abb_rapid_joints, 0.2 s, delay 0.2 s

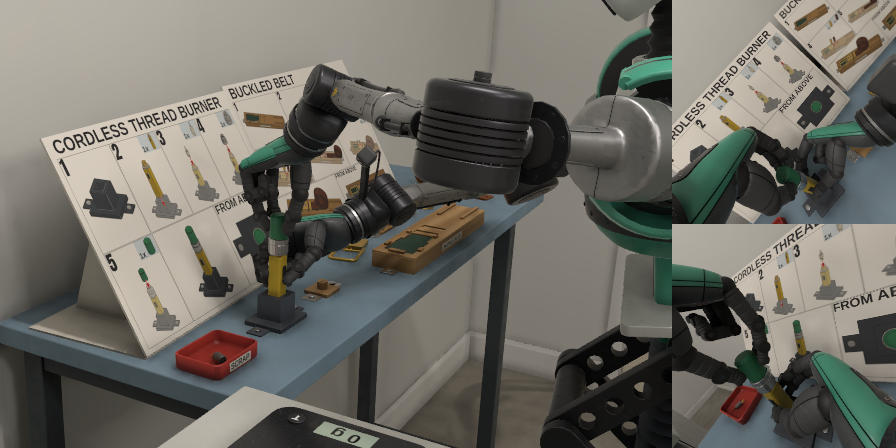R joints 54 28 -69 101 -158 30 -72, 523 133 67, 2 90 -44, 100 -3 -1, 14, tips 14 32 124, 24 62 125, 5 62 125, -10 43 56, -22 42 51. L joints 115 57 -105 115 75 -53 38, 522 136 145, 4 0 -100, -90 44 -3, 15, tips 15 -30 124, 24 -60 125, 6 -60 125, -10 -43 56, -22 -42 51. Torso joints 241. Camera 92 1262 530, 28 -91 -31, -95 -31 3
T_ROB_R: MoveAbsJ [54.5,27.8,-69.3,101.1,-158.5,30.0,-71.9], vmax, fine, tool0;
T_ROB_R: g_MoveTo 14.5;
T_ROB_R: Set_thumb [14.1,32.3,123.6];
T_ROB_R: Set_index [23.9,62.0,125.4];
T_ROB_R: Set_middle [5.4,61.6,124.9];
T_ROB_R: Set_ring [-10.2,43.1,56.2];
T_ROB_R: Set_little [-21.9,41.9,51.1];
T_ROB_L: MoveAbsJ [115.0,57.4,-105.4,115.2,74.7,-53.4,38.3], vmax, fine, tool0;
T_ROB_L: g_MoveTo 14.9;
T_ROB_L: Set_thumb [14.6,-30.2,124.0];
T_ROB_L: Set_index [23.7,-60.2,125.3];
T_ROB_L: Set_middle [5.7,-59.9,124.5];
T_ROB_L: Set_ring [-10.3,-43.1,56.0];
T_ROB_L: Set_little [-22.1,-42.1,50.8];
Set_torso [241.0];

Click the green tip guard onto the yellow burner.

T_ROB_R: MoveAbsJ [54.5,28.0,-69.4,101.5,-158.4,30.0,-72.0], vmax, fine, tool0;
T_ROB_R: g_MoveTo 0.6;
T_ROB_R: Set_thumb [15.4,59.6,111.9];
T_ROB_R: Set_index [21.2,44.7,118.5];
T_ROB_R: Set_middle [5.1,48.4,119.0];
T_ROB_R: Set_ring [-10.6,42.6,55.7];
T_ROB_R: Set_little [-21.3,41.0,51.7];
T_ROB_L: MoveAbsJ [115.5,57.6,-104.8,115.4,75.8,-54.6,37.7], vmax, fine, tool0;
T_ROB_L: g_MoveTo 0.0;
T_ROB_L: Set_thumb [16.4,-48.1,118.5];
T_ROB_L: Set_index [21.8,-50.8,122.3];
T_ROB_L: Set_middle [5.7,-51.0,120.8];
T_ROB_L: Set_ring [-10.7,-43.5,56.4];
T_ROB_L: Set_little [-21.4,-41.3,51.6];
